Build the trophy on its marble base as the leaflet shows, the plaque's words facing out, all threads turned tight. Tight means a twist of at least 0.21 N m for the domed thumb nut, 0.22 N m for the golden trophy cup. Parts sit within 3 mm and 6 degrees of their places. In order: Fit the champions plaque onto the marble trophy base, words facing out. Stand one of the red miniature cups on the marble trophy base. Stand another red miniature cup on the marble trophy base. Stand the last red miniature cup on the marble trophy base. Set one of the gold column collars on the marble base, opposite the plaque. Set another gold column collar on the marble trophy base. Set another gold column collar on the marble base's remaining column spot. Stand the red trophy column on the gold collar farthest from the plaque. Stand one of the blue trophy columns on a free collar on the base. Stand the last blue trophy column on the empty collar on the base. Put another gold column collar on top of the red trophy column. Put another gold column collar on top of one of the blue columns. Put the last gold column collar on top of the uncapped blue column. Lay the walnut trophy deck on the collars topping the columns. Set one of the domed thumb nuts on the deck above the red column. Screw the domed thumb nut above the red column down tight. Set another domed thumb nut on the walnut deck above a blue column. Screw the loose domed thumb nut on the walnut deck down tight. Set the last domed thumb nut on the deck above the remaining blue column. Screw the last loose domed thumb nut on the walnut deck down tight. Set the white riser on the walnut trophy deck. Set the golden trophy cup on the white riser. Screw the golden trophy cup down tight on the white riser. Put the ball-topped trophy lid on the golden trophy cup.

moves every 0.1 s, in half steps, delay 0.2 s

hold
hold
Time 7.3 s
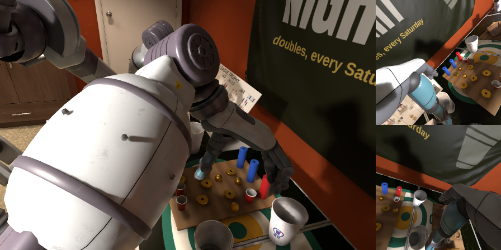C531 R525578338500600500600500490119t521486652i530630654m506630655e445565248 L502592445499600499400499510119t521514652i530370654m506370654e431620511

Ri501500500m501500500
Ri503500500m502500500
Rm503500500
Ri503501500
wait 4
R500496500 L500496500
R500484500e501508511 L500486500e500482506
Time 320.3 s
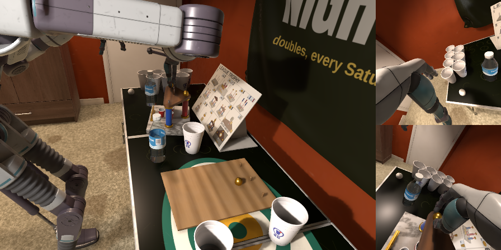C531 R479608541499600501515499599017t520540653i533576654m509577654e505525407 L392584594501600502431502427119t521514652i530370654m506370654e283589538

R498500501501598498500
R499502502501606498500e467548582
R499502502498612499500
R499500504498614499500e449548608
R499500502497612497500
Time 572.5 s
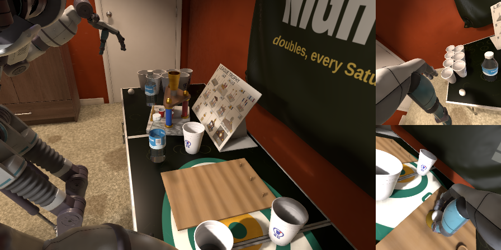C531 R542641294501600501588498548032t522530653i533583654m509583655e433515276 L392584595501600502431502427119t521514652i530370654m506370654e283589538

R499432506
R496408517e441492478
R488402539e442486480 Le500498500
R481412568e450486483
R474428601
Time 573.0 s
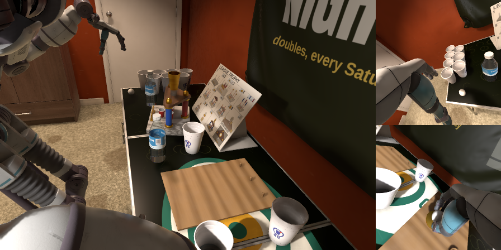C531 R542625296502600501588498548032t522530653i533583654m509583655e424514273 L392583595501600502431502427119t521514652i530370654m506370654e283589538

R472434622
R469450628502498502500
R469450626
R469452626
R467452626e508502501
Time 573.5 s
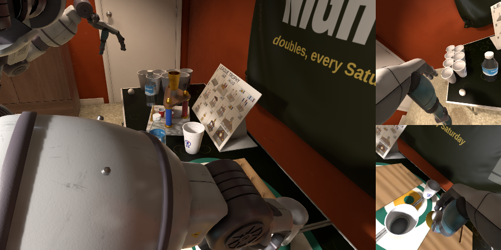C531 R534608324501600500587499549032t522530653i533583654m509583655e415511270 L392584595501600502431502427119t521514652i530370654m506370654e283589538

R467450628e519506504
R469450628t500514497e527504509
R469450626e537500510
R469452624500498500500e548500513
R469452626
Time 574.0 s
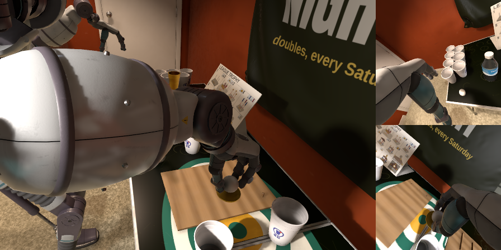C531 R526595357501600500587499549032t522530653i533583654m509583655e418511271 L392584595501600502431502427119t521514652i530370654m506370654e283589539

R469452626
R469450626
R469452626502498502500e588494537
R467456626
R469462628
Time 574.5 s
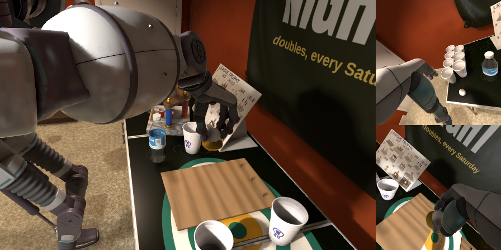C531 R517583390502600500587498549032t521530653i533583654m509583655e434511277 L392584595501600502431502427119t521514652i530370654m506370654e283589538

R465474630
R468482632e620492586
R468486632e621488600
R466488634e618492610
R466488634500498500500e614496625
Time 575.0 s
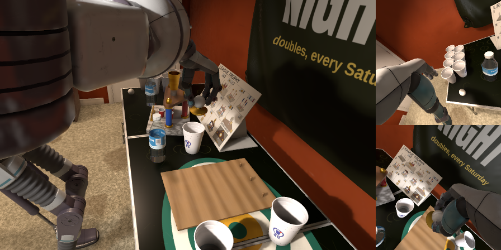C531 R509575424501600501587499550032t521530653i533583654m509583655e462510293 L392584595501600502431502427119t521514652i530370654m506370654e283589538

R466488634e604494632
R466492632e595496639
R466486632e583494644
R466490632e572498651
R468486634e560494653
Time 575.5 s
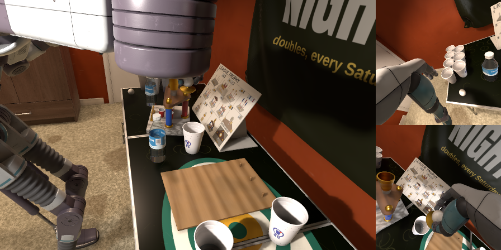C531 R500572459501600501586499550032t521530653i533583654m509583655e491507326 L392584595501600502431502427119t521514652i530370654m506370654e283589538

R466490632e548494654
R466492632e536496653
R466486634502498498500e524494652
R467490630e513496647
R471504612e505506624
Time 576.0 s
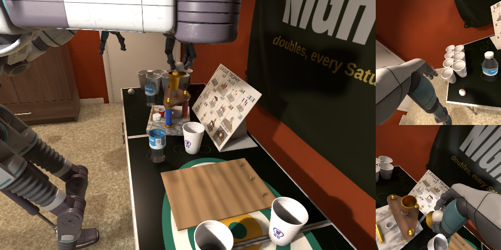C531 R491569494501600500586499550032t521530653i533583654m509583655e506506367 L392584595501600502431502427119t521514652i530370654m506370654e283589538

R477514589e498512599
R486522556e498516561
R493526525e499518528
R499516506
R502504500
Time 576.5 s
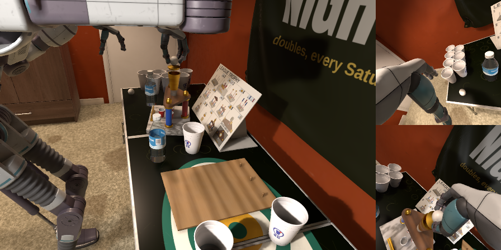C531 R484572517501600500586499551032t521530653i533583654m509583655e507507397 L392584595501600502431502427119t521514652i530370654m506370654e283589538

hold
hold
R500506500
R500512500
R500512500
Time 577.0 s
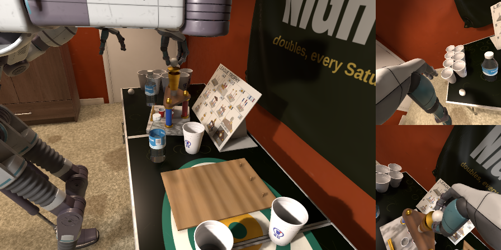C531 R484573518502600501586498551032t521530653i533583654m509583655e507509398 L392584595501600502431502427119t521514652i530370654m506370654e283589538

R502508502
R502506502
R502508500
R502506500
R504506500t499514497i500495499m500493498
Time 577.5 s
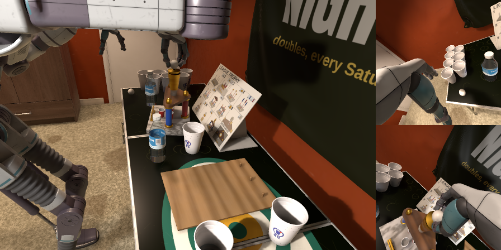C531 R485576518502600501586498551032t521530653i533583654m509583655e507511398 L392584595501600502431502427119t521514652i530370654m506370654e283589538

R502506500
R500508498
R498508500
R500508500
R500504500
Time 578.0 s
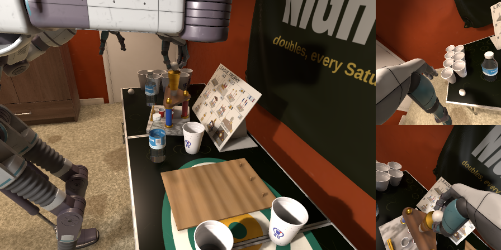C531 R485578518502600501586498551032t520531653i534583654m509584655e507512397 L392584595501600502431502427119t521514652i530370654m506370654e283589538

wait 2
R500502500t501511498i499496499m500494498
Rt500504500i500499500m500498500
Rt500499500i500501500m500501500
hold
Rt500499500i500501500m500501500
Rt500499500i500501500m500501500
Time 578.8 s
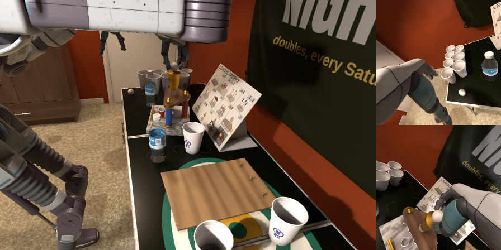C531 R485578518502600501586498551034t520529653i534584655m509585655e507513398 L392584595501600502431502427119t521514652i530370654m506370654e283589538

Rt500497500i500503500m500503500
Rt500493500i500507500m500508500
Rt501495500m500506499
Rt501498500i499504500
hold
hold
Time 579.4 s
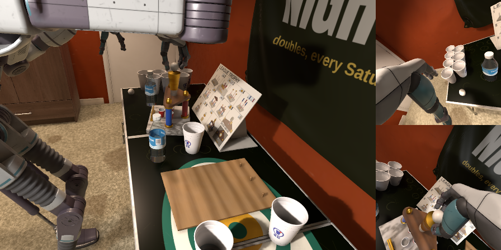C531 R485579518502600501586498551047t521523653i534591655m509592655e507513398 L392584595501600502431502427119t521514652i530370654m506370654e283589538

R500498500
R500488500
R500476496e501480494
R498460476e502470478
R495452450e503468451
R491458414e502474419
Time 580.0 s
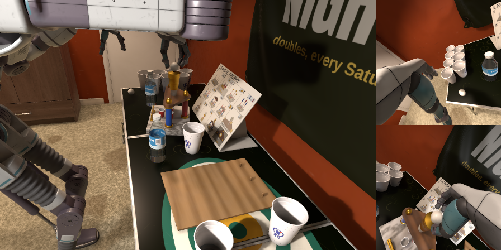C531 R485575517502600501586498551047t521524653i533591655m509592654e507511397 L392584595501600502431502427119t521514652i530370654m506370654e283589538

R490468384e499478390
R488478365498500502500e491484370
R487484361e481490361
R488484369e474490364
R488488385e469492379
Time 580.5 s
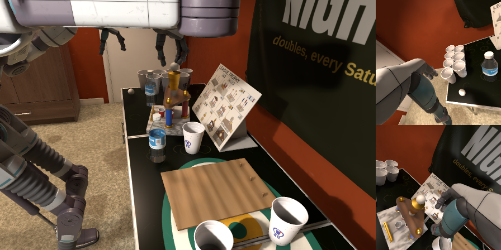C531 R482566491502600502586498551047t521524653i533591655m509592654e507505374 L392584595501600502431502428119t521514652i530370654m506370654e283589538

R491492418e475494412
R495494452e483494450
R498500480
hold
hold
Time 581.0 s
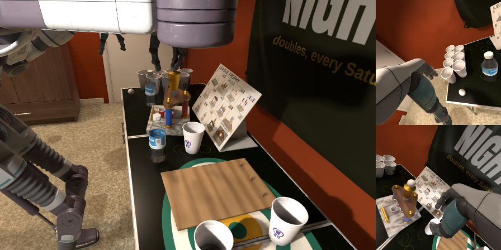C531 R480563468501600501586498551047t521524653i533591655m509592654e500503347 L392584594501600502431502427119t521514652i530370654m506370654e283589538

hold
hold
hold
hold
hold
